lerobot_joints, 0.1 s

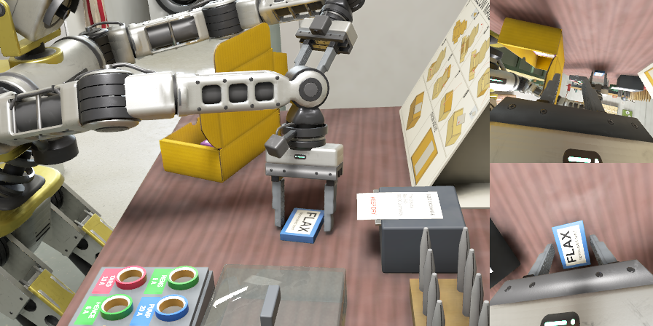R joints 106 15 -119 45 -73 92 -60, 597 -228 835, -2 -24 -97, -100 9 0, 68. L joints 98 25 -87 35 145 -106 91, 543 149 950, -31 -75 -58, 92 -38 0, 42. Torso joints 228. Base. Camera 793 -1135 1377, -27 86 -42, 96 25 -9
{"right_j1.pos": 106.4, "right_j2.pos": 14.9, "right_j3.pos": -119.1, "right_j4.pos": 44.9, "right_j5.pos": -73.2, "right_j6.pos": 91.7, "right_j7.pos": -60.2, "right_grip.pos": 62, "left_j1.pos": 98.2, "left_j2.pos": 25.4, "left_j3.pos": -86.8, "left_j4.pos": 34.8, "left_j5.pos": 144.7, "left_j6.pos": -106.3, "left_j7.pos": 90.8, "left_grip.pos": 38, "t1.pos": 227.8, "forward.pos": 0.0, "left.pos": 0.0, "turn_left.pos": 0.0}

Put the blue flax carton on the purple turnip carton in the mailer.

{"right_j1.pos": 106.5, "right_j2.pos": 14.9, "right_j3.pos": -119.1, "right_j4.pos": 44.9, "right_j5.pos": -73.2, "right_j6.pos": 91.7, "right_j7.pos": -60.2, "right_grip.pos": 59, "left_j1.pos": 98.2, "left_j2.pos": 25.5, "left_j3.pos": -86.8, "left_j4.pos": 34.8, "left_j5.pos": 144.7, "left_j6.pos": -106.3, "left_j7.pos": 90.8, "left_grip.pos": 38, "t1.pos": 227.8, "forward.pos": 0.0, "left.pos": 0.0, "turn_left.pos": 0.0}
